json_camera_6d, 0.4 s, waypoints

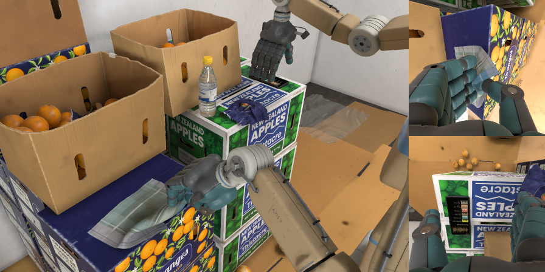R 280 -276 1381, 0 82 57, -70 41 -59, 156, tips 0 -96 181, 43 93 184, 14 93 184, -14 93 184, -43 93 184. L -43 154 915, -51 38 77, 59 81 0, 0, tips 0 6 175, 43 -11 183, 14 -11 183, -14 -11 183, -43 -11 183. Camera 1569, 0 -82 -57
{"right": {"position": [0.280, -0.276, 1.381], "rotation": [0.717, 0.394, -0.574, -0.697, 0.411, -0.588], "gripper": 0.156, "thumb": [0.000, -0.096, 0.181], "index": [0.043, 0.093, 0.184], "middle": [0.014, 0.093, 0.184], "ring": [-0.014, 0.093, 0.184], "little": [-0.043, 0.093, 0.184]}, "left": {"position": [-0.043, 0.154, 0.915], "rotation": [0.624, -0.454, 0.636, 0.590, 0.807, -0.003], "gripper": 0.000, "thumb": [0.000, 0.006, 0.175], "index": [0.043, -0.011, 0.183], "middle": [0.014, -0.011, 0.183], "ring": [-0.014, -0.011, 0.183], "little": [-0.043, -0.011, 0.183]}}

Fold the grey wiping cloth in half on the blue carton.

{"right": {"position": [0.280, -0.276, 1.381], "rotation": [0.716, 0.399, -0.573, -0.698, 0.410, -0.587], "gripper": 0.156, "thumb": [0.000, -0.096, 0.181], "index": [0.043, 0.093, 0.184], "middle": [0.014, 0.093, 0.184], "ring": [-0.014, 0.093, 0.184], "little": [-0.043, 0.093, 0.184]}, "left": {"position": [-0.030, 0.176, 0.917], "rotation": [0.632, -0.448, 0.632, 0.557, 0.830, 0.030], "gripper": 0.000, "thumb": [0.000, -0.009, 0.168], "index": [0.043, -0.001, 0.178], "middle": [0.014, -0.001, 0.178], "ring": [-0.014, -0.001, 0.178], "little": [-0.043, -0.001, 0.178]}}
